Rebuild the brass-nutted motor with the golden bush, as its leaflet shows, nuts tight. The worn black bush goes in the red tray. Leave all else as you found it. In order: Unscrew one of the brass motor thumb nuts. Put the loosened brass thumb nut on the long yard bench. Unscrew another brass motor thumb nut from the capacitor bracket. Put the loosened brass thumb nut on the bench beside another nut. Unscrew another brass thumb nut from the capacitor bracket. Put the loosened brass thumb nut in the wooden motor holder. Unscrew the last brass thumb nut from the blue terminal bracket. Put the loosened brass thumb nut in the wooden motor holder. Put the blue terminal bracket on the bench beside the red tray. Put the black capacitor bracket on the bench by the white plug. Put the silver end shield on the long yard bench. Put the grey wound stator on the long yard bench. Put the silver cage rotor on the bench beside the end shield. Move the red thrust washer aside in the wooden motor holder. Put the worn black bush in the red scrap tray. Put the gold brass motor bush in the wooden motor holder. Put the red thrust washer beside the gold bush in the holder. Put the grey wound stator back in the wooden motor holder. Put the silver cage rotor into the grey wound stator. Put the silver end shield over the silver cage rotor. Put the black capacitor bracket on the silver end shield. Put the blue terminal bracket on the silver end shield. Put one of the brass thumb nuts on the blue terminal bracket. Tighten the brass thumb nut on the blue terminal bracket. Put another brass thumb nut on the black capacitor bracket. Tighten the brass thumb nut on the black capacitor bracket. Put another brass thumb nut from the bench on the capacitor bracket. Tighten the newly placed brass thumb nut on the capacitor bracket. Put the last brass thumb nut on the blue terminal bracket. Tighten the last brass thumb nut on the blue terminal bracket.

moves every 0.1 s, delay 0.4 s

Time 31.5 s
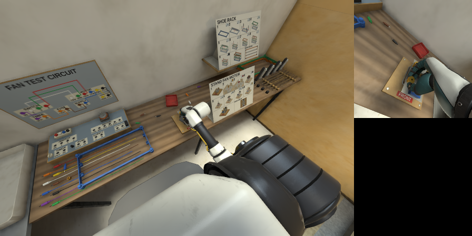C555 R516669362500600500444500583014t515533624i524562625m506562625r491540566l479539559e562634270 E471555

R499500500499443501500t500522492m500490496r499500497l500500498
R499500501499439500500t500519493i499491497m500491496r499500497l500500498
R499499500499441501500t499517494i499492497m500492497l500501498
R499499499499460501500t499514495i499494498m500494498r500501498l500501498
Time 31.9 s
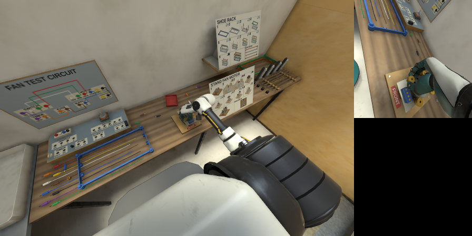C555 R516669362501600500403501523012t516534624i523562625m506561624r491540562l479540556e572626285 E471555

R499499499499483500500t499512496i499495499m500495498r500501498l500501498
Rt499510497i499496499
Rt498505498i499498499m500497499r500501499
Rt498504499m500498499r500502499
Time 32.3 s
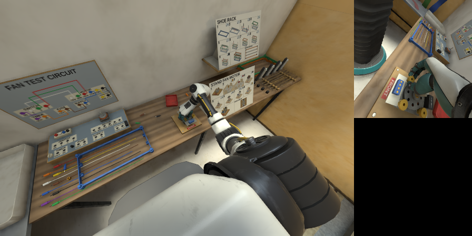C555 R516669362500600500415500447012t516534624i524562625m506561625r490540559l479540553e559622301 E471555

Rt499503500i500499500m500499500r500501500
R499499499501501500500t501501500i501500500m500499500r500499500
R500499499501515500500t501499500i500502501m500502500
R500499499500538500500t500497499i500504500m500504499
R500499499500554500500
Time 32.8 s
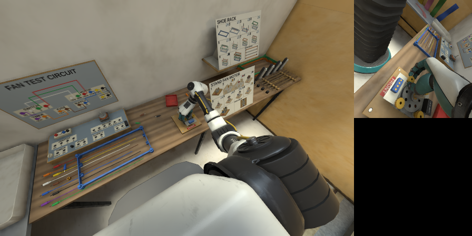C555 R516669362500600500419500441014t515533624i523563625m506562625r490541557l478541552e554622304 E471555

R500499498500558500500m500502500
R499500498501557500500t500498500i500499500r500500503l500498502
R498501498501557500500i500499500r500499504l500498505
R497502498501557501500r500500506
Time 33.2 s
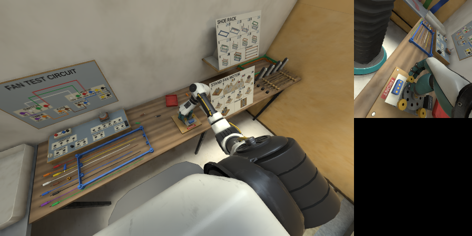C555 R516669363501600500408501461018t516531624i524565626m506564625r490540557l478541552e561622300 E471555

R498502499501556500500t500499500r500500505
R499503500501555500500l501500502
R499502499501544499500r500500502
R499502499501524499500r500500502l501500502
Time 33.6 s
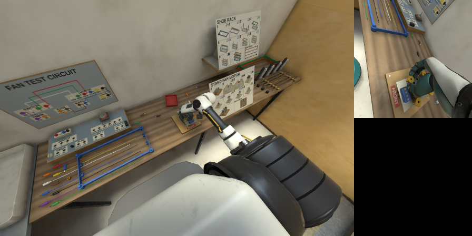C555 R516668362501600499407501537022t515529624i524566625m506566625r490540559l478539554e573626284 E471555

hold
Rl500500502
hold
Rt500503500i500496500m500496500
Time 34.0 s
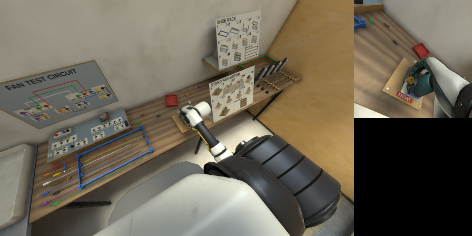C555 R516669362499600500454500589023t515528624i524566625m506566625r490540564l479539557e561634270 E471555

R499500499500499500500
R499500500500495500500
R500501500500478500500t500503499i499498499
R500501500500460500500t502519494i498490497m499491496r500501498l500500498
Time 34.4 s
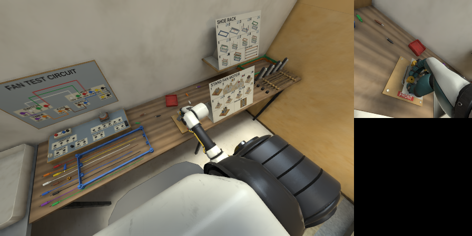C555 R516669362500600500460500592023t515528624i524566625m506566625r490540566l479539559e558635268 E471555

R501501500500449500500t504533485i497483493m499484492r500500497
R500500500500445500500t504536482i497480492m499482490r500500497l501500497
R499500501500444500500t503533484m500483492r500500497
R499500501499443501500t501530486i497482493m500485493r500500497l501501497
